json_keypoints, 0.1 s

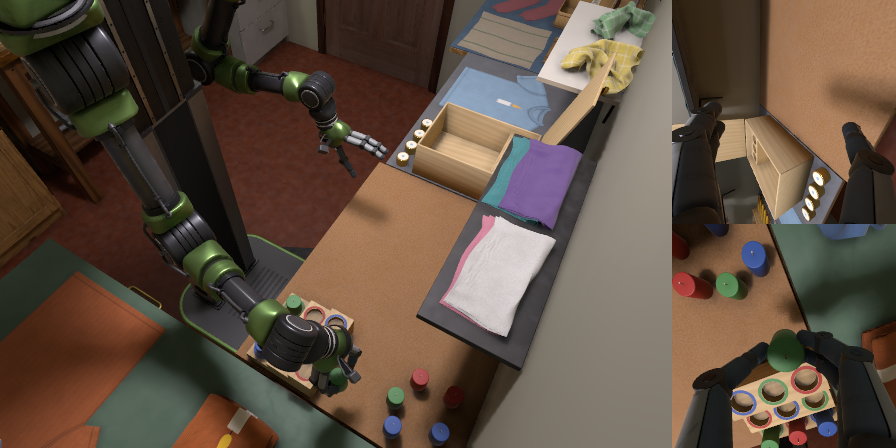R 602 -309 951, 20 -7 -98, -31 -95 0, 30, tips 0 -24 145, 12 22 147, -12 24 147. L 376 213 1001, 84 0 -54, -54 0 -84, 126, tips 0 75 145, 12 -75 147, -12 -74 147. Base. Camera 757 -571 1909, -31 50 -81, 86 51 -1
{"right": {"points": [577.6, -300.4, 1068.3, 609.4, -285.1, 951.0, 594.0, -332.2, 951.1], "thumb": [0.0, -23.6, 145.3], "index": [11.5, 21.8, 146.5], "middle": [-11.5, 24.3, 146.8]}, "left": {"points": [275.6, 212.6, 1066.1, 336.4, 212.8, 939.5, 416.1, 213.2, 1062.0], "thumb": [0.0, 75.3, 145.2], "index": [11.5, -74.6, 146.6], "middle": [-11.5, -74.0, 146.6]}, "base": [0.0, 0.0, 0.000]}

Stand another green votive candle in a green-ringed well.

{"right": {"points": [528.0, -301.2, 1072.8, 557.1, -292.7, 955.4, 546.2, -326.0, 955.5], "thumb": [0.0, -12.6, 142.3], "index": [11.5, 14.4, 144.5], "middle": [-11.5, 15.0, 144.4]}, "left": {"points": [275.5, 212.6, 1066.0, 336.5, 212.8, 939.5, 415.9, 213.3, 1062.1], "thumb": [0.0, 75.5, 145.1], "index": [11.5, -74.5, 146.6], "middle": [-11.5, -73.7, 146.1]}}
